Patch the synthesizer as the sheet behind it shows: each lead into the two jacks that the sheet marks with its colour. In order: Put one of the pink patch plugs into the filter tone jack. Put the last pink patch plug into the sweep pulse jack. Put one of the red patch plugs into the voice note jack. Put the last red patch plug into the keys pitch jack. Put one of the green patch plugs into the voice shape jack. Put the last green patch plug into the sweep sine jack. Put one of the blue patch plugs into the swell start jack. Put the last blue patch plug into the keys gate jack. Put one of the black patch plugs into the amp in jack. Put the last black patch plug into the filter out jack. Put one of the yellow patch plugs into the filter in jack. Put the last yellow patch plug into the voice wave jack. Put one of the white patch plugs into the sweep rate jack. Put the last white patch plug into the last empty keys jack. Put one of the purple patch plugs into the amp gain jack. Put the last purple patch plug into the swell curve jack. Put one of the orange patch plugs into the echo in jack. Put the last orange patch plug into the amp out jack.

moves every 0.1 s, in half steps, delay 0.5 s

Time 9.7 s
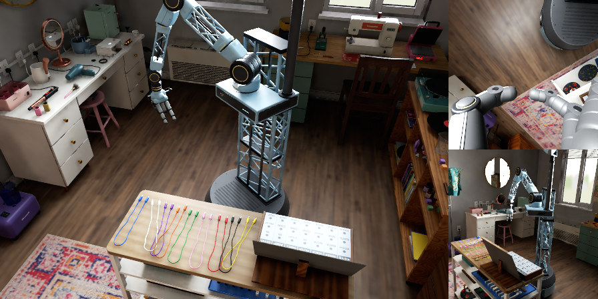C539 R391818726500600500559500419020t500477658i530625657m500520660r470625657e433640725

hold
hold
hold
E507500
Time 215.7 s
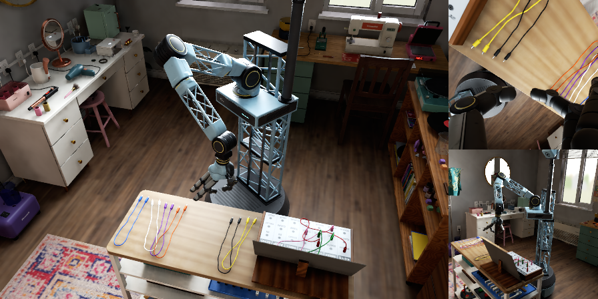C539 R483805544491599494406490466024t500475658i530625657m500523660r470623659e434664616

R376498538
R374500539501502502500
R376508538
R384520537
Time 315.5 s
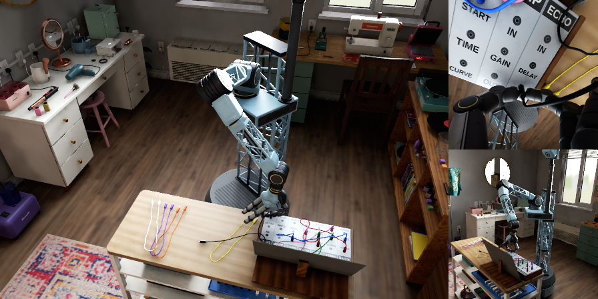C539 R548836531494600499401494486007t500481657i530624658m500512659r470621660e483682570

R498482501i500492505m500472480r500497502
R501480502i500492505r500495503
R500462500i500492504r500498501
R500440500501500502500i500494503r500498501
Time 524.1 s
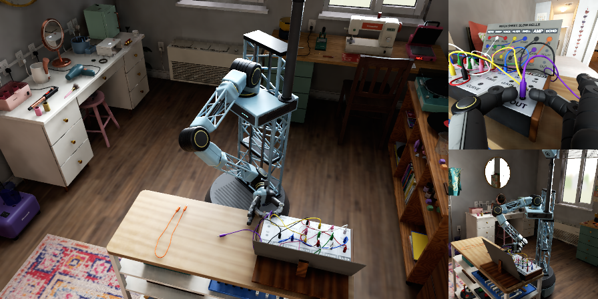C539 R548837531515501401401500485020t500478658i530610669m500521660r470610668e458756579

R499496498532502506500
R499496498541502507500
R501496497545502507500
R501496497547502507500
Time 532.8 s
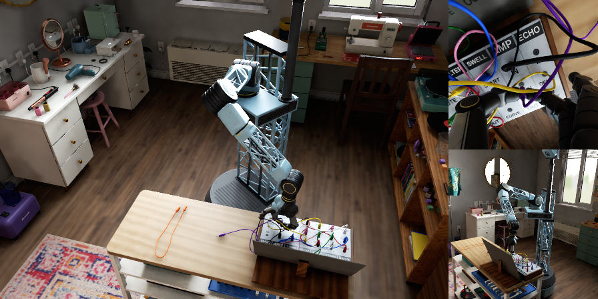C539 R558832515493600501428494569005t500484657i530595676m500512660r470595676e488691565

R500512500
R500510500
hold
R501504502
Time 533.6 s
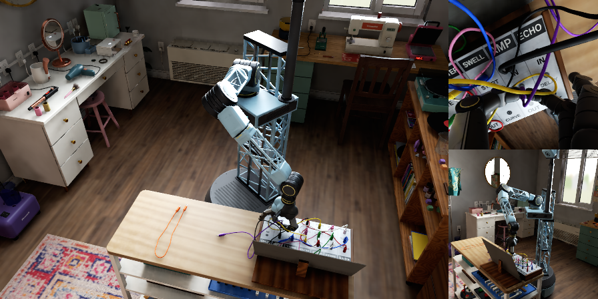C539 R559835515493600502428494569005t500484657i530595676m500512660r470595676e488694565

R500512500
R500516500
R500516500
R501516502
R503518501
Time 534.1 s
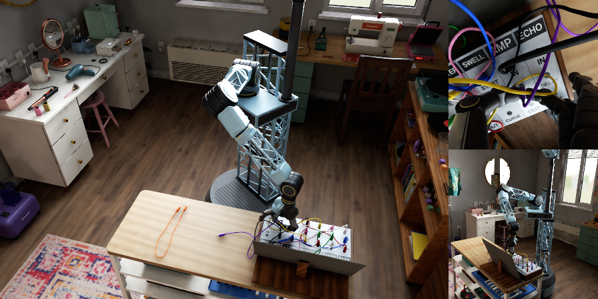C539 R559836515493600502428494569005t500484657i530595676m500512660r470595676e488694565

R502524499
R500526500
R501524502
hold
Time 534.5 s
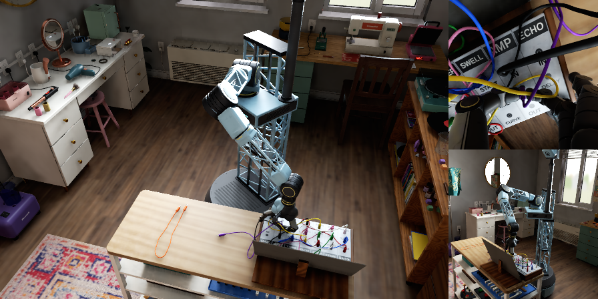C539 R559837515493600502428494569005t500484657i530595676m500512660r470595676e489696564

R501516502
R499508503
R499506503
R499504503i500499501r500499501
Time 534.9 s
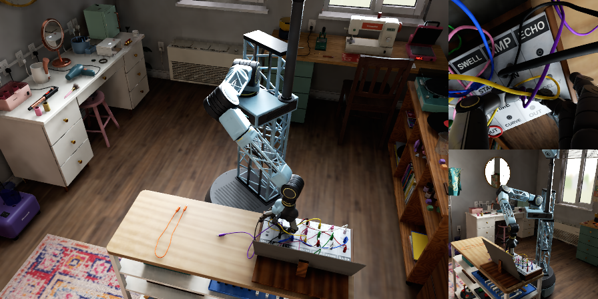C539 R559838515492600503428492569005t500484657i530596675m500513660r470596675e490697563

R499502503t500514492i500506497m500477485r500503499
Rt500503497i500520489m500494495r500513493
Rt500495501i500525485m500507500r500518490
Rt500493501i500517489m500509500r500522486
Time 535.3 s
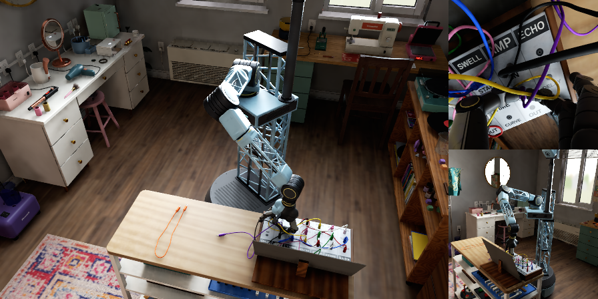C539 R559838515492600503428492569005t500484657i530596675m500512660r470596675e490697564

Rt500493501i500511491m500509501r500517488
Rt500494501m500505501r500511491
Rm500501501
Ri500502498m500499500
hold
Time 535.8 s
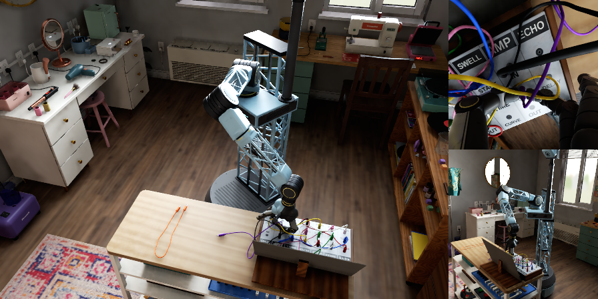C539 R559838515493600502428493569008t500482657i530613666m500514659r470607670e489696564

hold
Rt500500501
Rt500501500
hold
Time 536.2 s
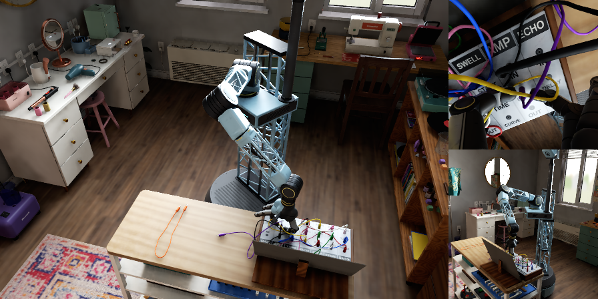C539 R559839515493600502428494569023t500476658i530624658m500522660r470623658e489696564

R501490504t500502500
R505474509
R507444513
R505418513
R501394510
R496384506500496500500
R482400502501484502500
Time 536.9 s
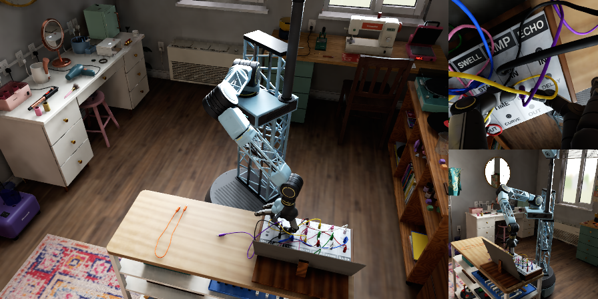C539 R559836516493600502428494569021t500477658i530625657m500521660r470624657e489694564

R462428501503468501500
R442462497504450501500
R426486495503438501500
R420500497503430501500
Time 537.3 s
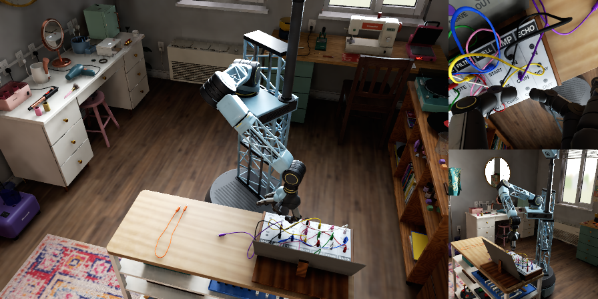C539 R560818518493600501428494569021t500477658i530625657m500521660r470624657e487684568

R420502497503428503500
R418500497501428504500
R418500497501430502500
R418500497501430502500
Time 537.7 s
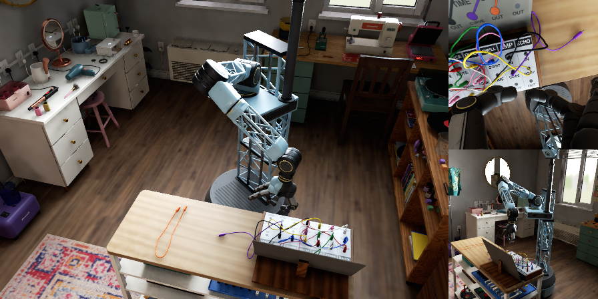C539 R550805518492600500411493545021t500477658i530625657m500521660r470624657e479674575

R420500497499428504500
R420500497499428504500
R420500497499428503500
R420500497499430503500
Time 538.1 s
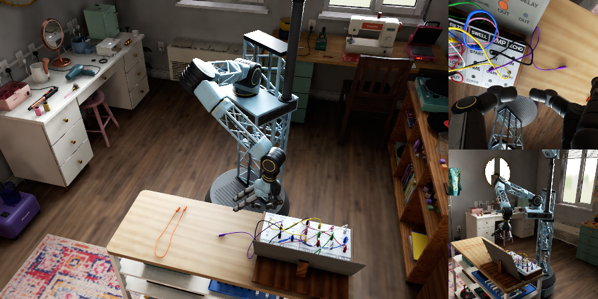C539 R533805517492600497401491494021t500477658i530625657m500521660r470624657e465676581

R423502498499432503500e433528545
R429518498499430503500e432546541
R434544498499428503500e442552534
R446576498497428503500e456562520
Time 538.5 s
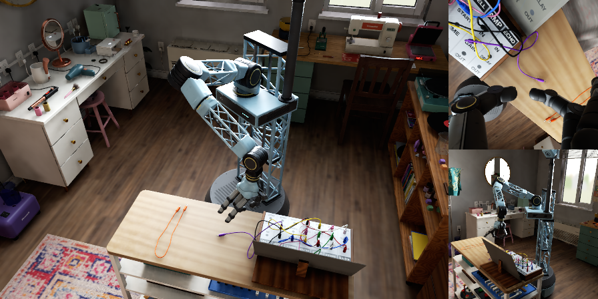C539 R516805516492599493418490444021t500477658i530625657m500521660r470624657e451677589

R460602500497430503500e465576508
R466612499498434501500
R470604500498440501500
R480574503496458501500
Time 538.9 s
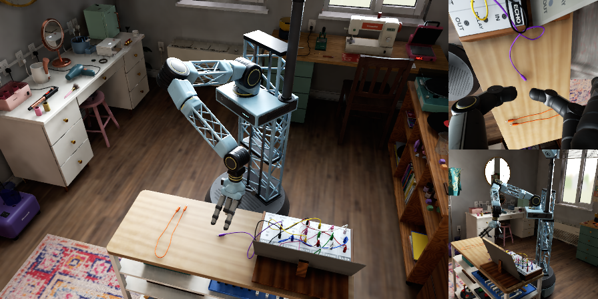C539 R500808515496599489458488410021t500477658i530625657m500521660r470624657e437683598

R490540501496478501500
R496514501498492501500
R500502500500498500500
R500500500
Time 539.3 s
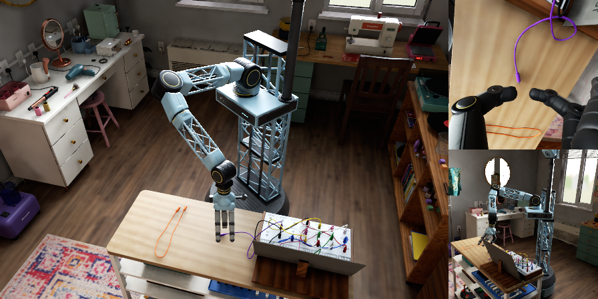C539 R491832515502599487513487402021t500477658i530625657m500521660r470624657e428703601

hold
hold
R500504500
R500514500
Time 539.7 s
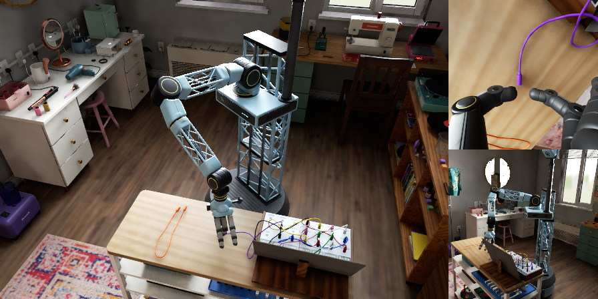C539 R489837515503599486523486404021t500477658i530625657m500521660r470624657e427706601

R503532501
R503546501500498500500
R501548502
R501542502e502534493
R501532502
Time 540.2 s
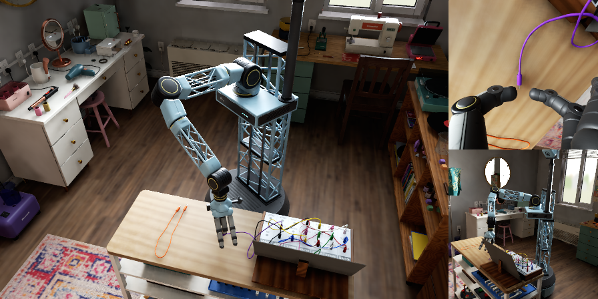C539 R489838515503599486523486404021t500477658i530625657m500521660r470624657e427707601

R499524503
R500516500
R500510500
hold
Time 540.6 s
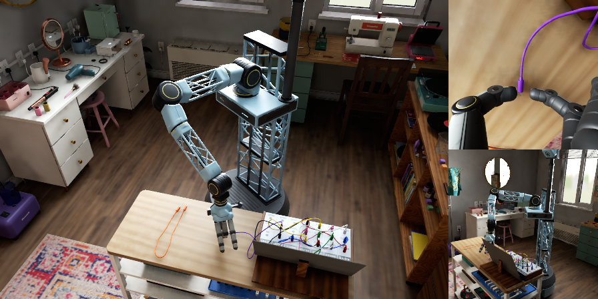C539 R490846515503599487524486404021t500477658i530625657m500521660r470624657e428712599

Rm500499500
Rt500504500m500495500
hold
Rt500504500m500495500
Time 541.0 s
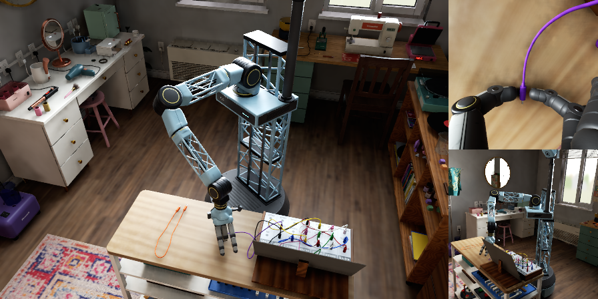C539 R490852515503599487524486404020t500477658i530625657m500521660r470624657e428717598

Rt500503500m500495500
Rt500503500m500495500
Rt500503500m500495500
Rt500504500m500498500
Rt500501499i500499501m500496498r500499501
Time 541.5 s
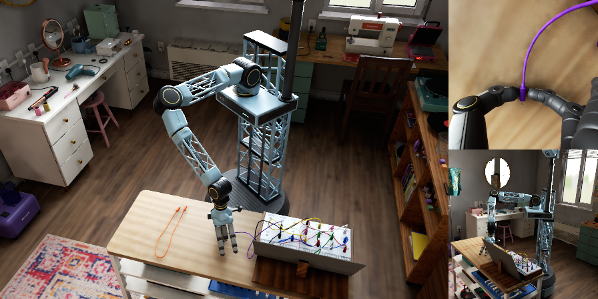C539 R490852515503599487524486404014t500480658i530625657m500517660r470624657e428717598

Ri500495504m500495497r500496504
Rt500502499i500494505m500493497r500495504
R501492502t500503499i500494505r500493506
R501482502i500495504m500495498r500493505
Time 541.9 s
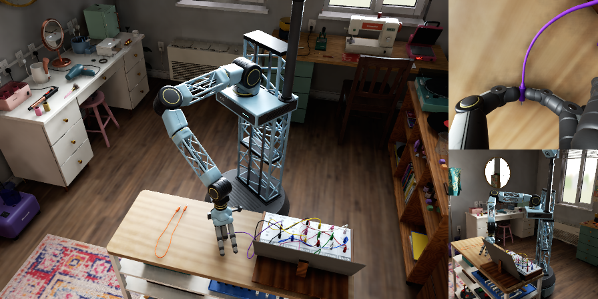C539 R490852515503599487524486404007t500483658i530625657m500513660r470624657e428717598

R500464500i500495504r500495504
R500448500t500504498i500495504m500494497r500495504
R498452501t500505498i500494504m500493497r500495503
R500468500t500505497i500494504m500492496r500495504
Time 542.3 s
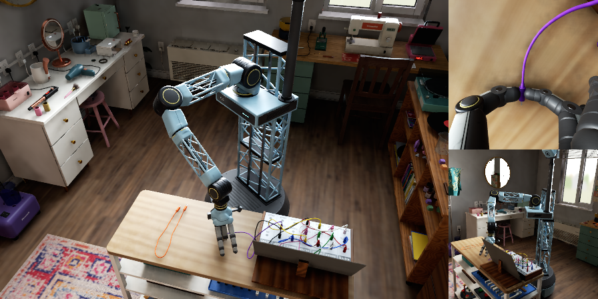C539 R490852515503599487524486404005t500483657i530621660m500512660r470622660e428717598

R499486498t500506497i500494504m500491495r500495503
Ri500495503r500495503
R500500500t500507496i500495503m500490494
Ri500495503m500489494r500495503
